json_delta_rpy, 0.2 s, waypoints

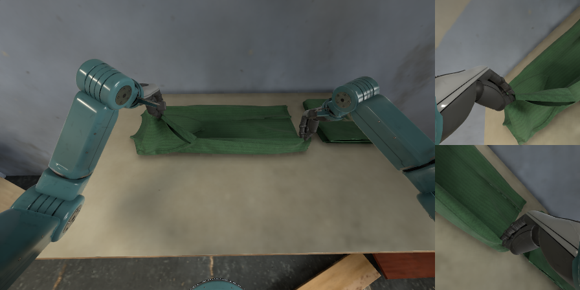R 587 -311 72, -21 0 -98, 98 0 -21, 0, tips 13 48 121, 22 55 125, 3 57 125. L 587 182 177, 17 0 -99, -99 0 -17, 0, tips 16 -45 122, 22 -56 125, 4 -55 123. Base. Head 0 49. Camera 165 0 513, 66 0 -75, 0 -100 0

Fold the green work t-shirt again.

{"right": {"position": {"x": 0.1, "y": 0.1, "z": 0.0}, "thumb": {"thumb_x": 6.6, "thumb_y": 24.6, "thumb_z": -13.4}, "index": {"index_x": -2.1, "index_y": -21.3, "index_z": -10.6}, "middle": {"middle_x": 1.9, "middle_y": -12.5, "middle_z": -6.3}}, "left": {"position": {"x": -0.1, "y": 0.2, "z": -0.2}, "thumb": {"thumb_x": 3.6, "thumb_y": -25.2, "thumb_z": -14.4}, "index": {"index_x": -2.2, "index_y": 21.5, "index_z": -10.6}, "middle": {"middle_x": 0.6, "middle_y": 7.6, "middle_z": -3.6}}, "base": {"forward": 0.1, "left": 0.1, "turn_left": 0.0}}
